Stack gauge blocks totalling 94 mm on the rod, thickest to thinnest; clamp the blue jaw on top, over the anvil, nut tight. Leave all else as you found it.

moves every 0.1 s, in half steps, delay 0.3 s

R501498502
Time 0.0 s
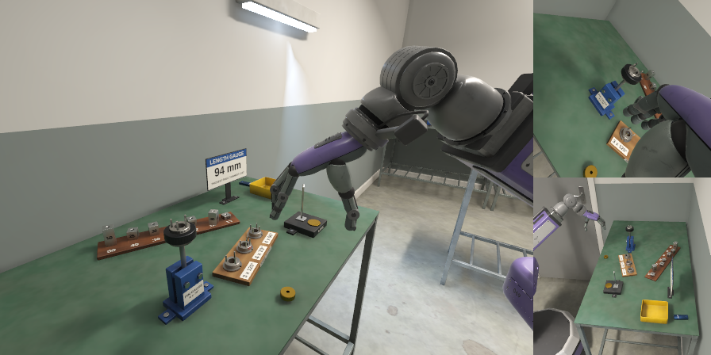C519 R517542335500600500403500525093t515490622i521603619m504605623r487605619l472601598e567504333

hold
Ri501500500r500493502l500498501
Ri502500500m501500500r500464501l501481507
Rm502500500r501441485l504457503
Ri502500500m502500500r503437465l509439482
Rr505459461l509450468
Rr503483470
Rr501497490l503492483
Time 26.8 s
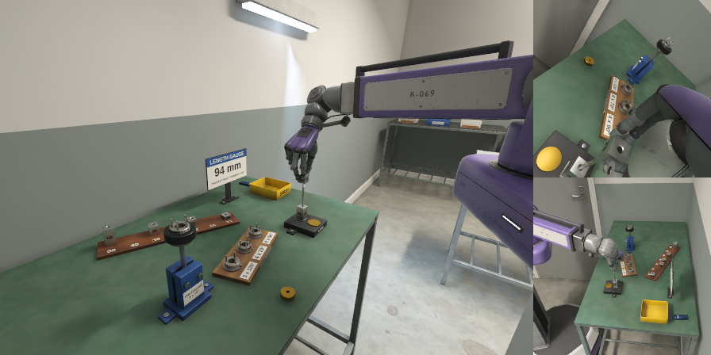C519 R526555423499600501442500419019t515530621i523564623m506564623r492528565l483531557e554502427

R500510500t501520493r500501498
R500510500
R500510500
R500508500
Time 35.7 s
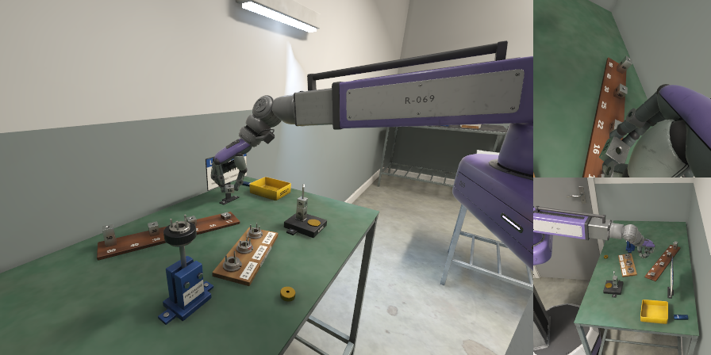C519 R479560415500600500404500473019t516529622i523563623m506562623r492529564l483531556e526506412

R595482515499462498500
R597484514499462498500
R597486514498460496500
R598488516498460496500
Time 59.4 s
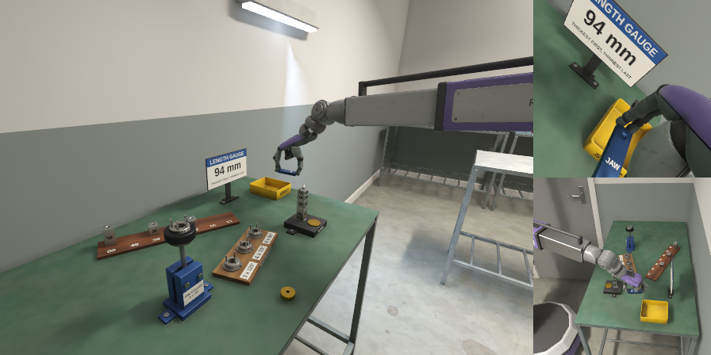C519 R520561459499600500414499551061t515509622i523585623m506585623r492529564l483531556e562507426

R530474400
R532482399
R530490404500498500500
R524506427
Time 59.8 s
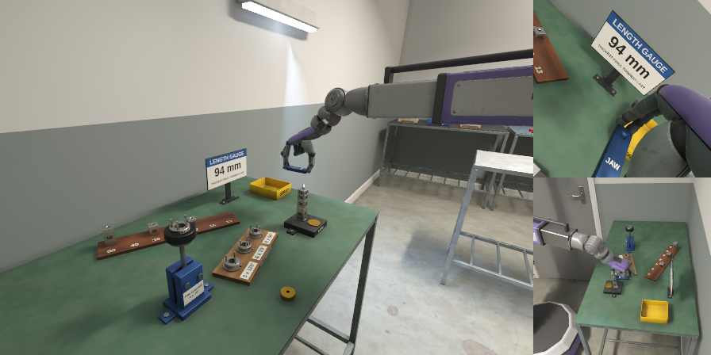C519 R525554442500600500414499551061t515509622i523585623m506585623r492529564l483531556e567502411

R514518453
R506520477497500499500
R503514492
R502506499
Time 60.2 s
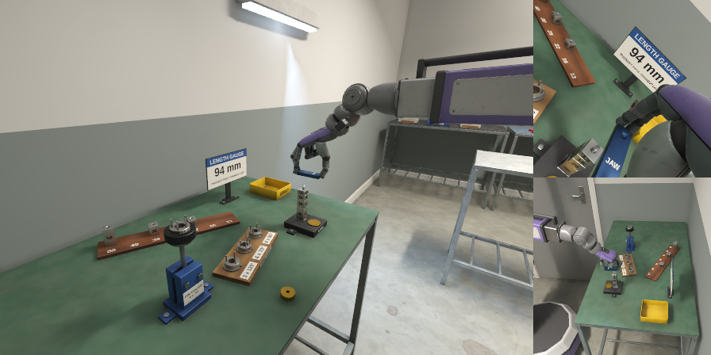C519 R531553421499600501414499550061t515509622i523585623m506585623r492529564l483531556e575502392

hold
hold
hold
hold
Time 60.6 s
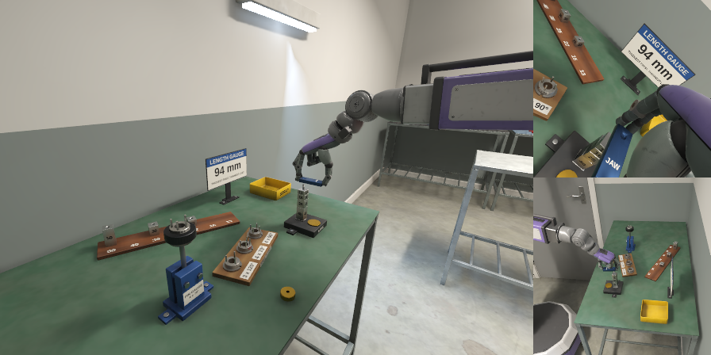C519 R531556420500600500414500550061t515509622i523585623m506585623r492529564l483531556e575503391

R500500500
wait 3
R501500502
R499504503503500501500
R499508503
R501508502
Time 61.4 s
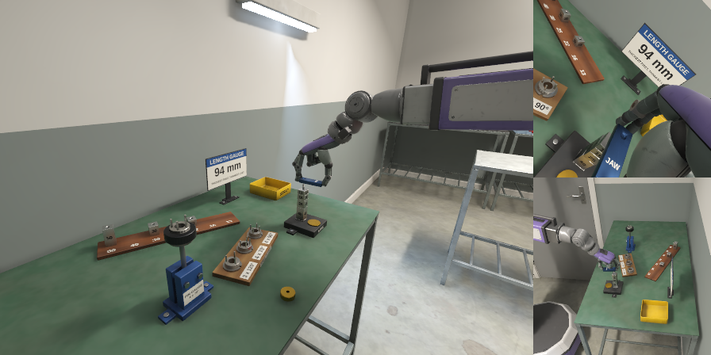C519 R531556420500600500414500550061t515509622i523585623m506585623r492529564l483531556e575504391

R501508502
R500510500
R500510500
R502510499
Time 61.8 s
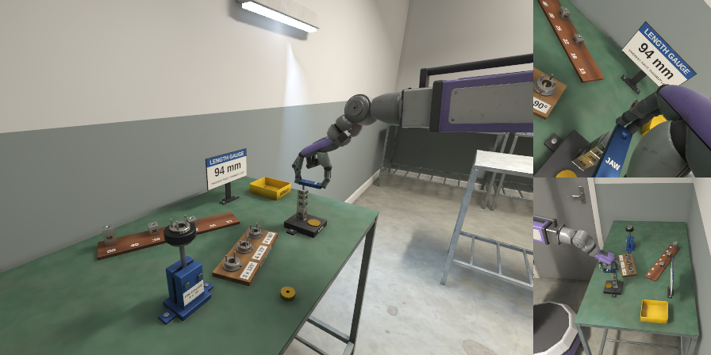C519 R531558420499600501414499550061t515509622i523585623m506585623r492529564l483531556e575505391

R502510499
R500510500
R500508500
hold
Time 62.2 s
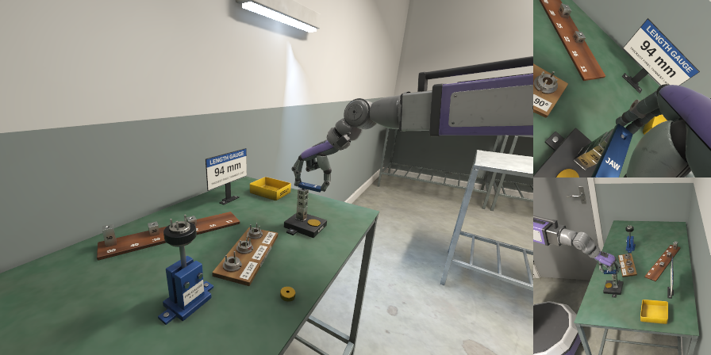C519 R531561420499600501414499550061t515509622i523585623m506585623r492529564l483531556e575508391

hold
Rt500525495i500489500m500486498
Rt500512499i500495500m500494499
Rt500499500i499500500m500501500r500500499
R500494500i500501500r500500499
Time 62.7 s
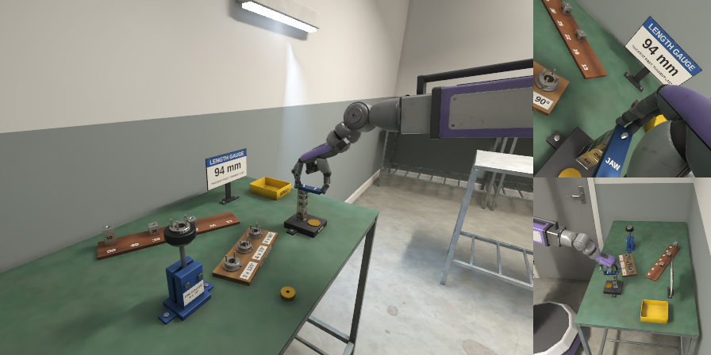C519 R531562420499600501414499550061t515509622i523585623m506585623r492529564l483531556e575509391

R500474500t500499500r499500500
R502456499t500499500i500501500m500501500r499500500
R502464499t500498500i500502500m500503500r500500502l500500502
Rt500495500i500506499m500506500r500501507l499501505
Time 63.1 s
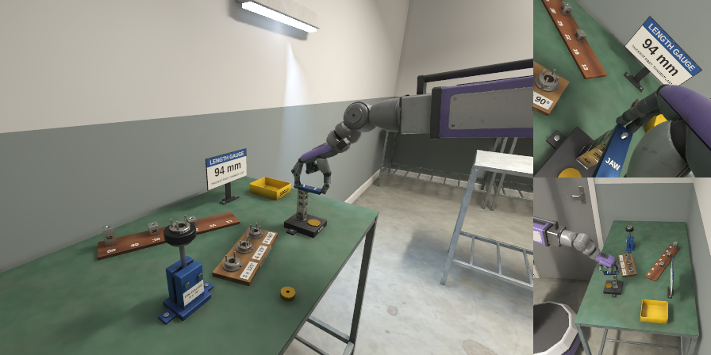C519 R531562420499600501414499550065t515507623i523587623m506587623r493529564l483531556e575507391

Rt500494499i500508498m500507500r500501505l499501508
Ri500506499r499502510l500500506
Ri500502499m500503500r499502508l500501509
R500498496500498500500t500502500i500498500m500497500r499502507l500501508
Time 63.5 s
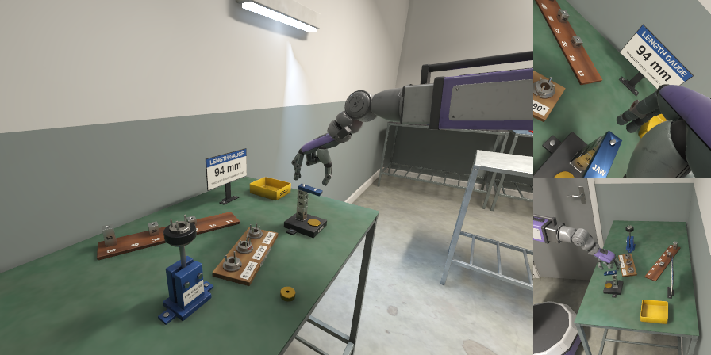C519 R531556420499600501414499550069t515505623i524589623m506589623r492529566l483531558e575503391

R494498476500494500500t500506500i500494501m500493500
R488500450500490500500t500510500i500491501m500490500
R480512425500482500500t500511500i500489501m500489500
R474524410500472500500t500510500m500495500
